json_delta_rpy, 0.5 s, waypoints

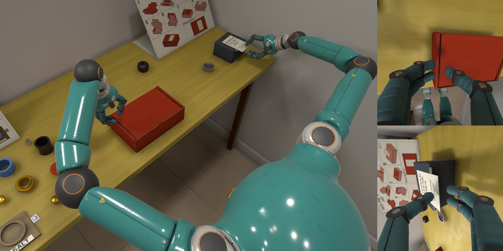R 616 -598 81, 82 14 -56, -55 -9 -83, 22, tips 0 -20 146, 12 19 147, -12 19 147. L 617 127 139, 7 -24 -97, 3 -97 24, 16, tips 0 17 145, 12 -16 147, -12 -16 146. Base. Camera 10 410 883, 43 -46 -78, -68 -73 5

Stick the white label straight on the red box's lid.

{"right": {"position": {"x": 14.0, "y": 2.6, "z": -0.4}, "rotation": {"roll": -0.1, "pitch": 0.0, "yaw": 0.0}, "grip": 0.16, "thumb": {"thumb_x": 0.0, "thumb_y": 2.5, "thumb_z": 0.0}, "index": {"index_x": 0.0, "index_y": -2.2, "index_z": 0.0}, "middle": {"middle_x": 0.0, "middle_y": -2.2, "middle_z": -0.1}}, "left": {"position": {"x": 0.1, "y": 0.0, "z": -0.1}, "thumb": {"thumb_x": 0.0, "thumb_y": 0.3, "thumb_z": 0.1}, "index": {"index_x": 0.0, "index_y": 0.0, "index_z": 0.4}, "middle": {"middle_x": 0.0, "middle_y": 0.1, "middle_z": 0.0}}, "base": {"forward": -0.1, "left": 0.0, "turn_left": 0.0}}
